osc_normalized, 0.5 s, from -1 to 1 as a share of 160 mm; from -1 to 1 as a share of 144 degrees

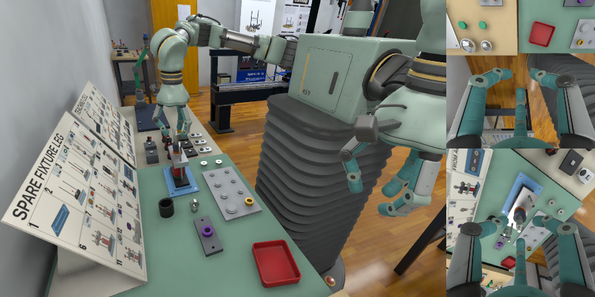R 522 -129 203, 0 0 -100, -100 1 0, 47, tips 0 -32 146, 27 16 147, -27 16 146. L 328 366 302, 0 -1 -100, 49 -87 0, 36, tips 0 26 146, 22 -13 147, -22 -13 147. Base. Camera 630 490 505, -35 -79 -51, -92 38 4

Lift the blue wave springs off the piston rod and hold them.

[-0.003, -0.002, -0.262, 0.000, 0.000, 0.000, 0.34, 0.000, 0.000, 0.000, 0.000, 0.000, 0.000, 0.000, 0.000, 0.000, 0.002, 0.003, -0.002, 0.000, 0.000, 0.000, 0.49, 0.000, 0.000, 0.000, 0.000, 0.000, 0.000, 0.000, 0.000, 0.000, 0.000, 0.000, 0.000]
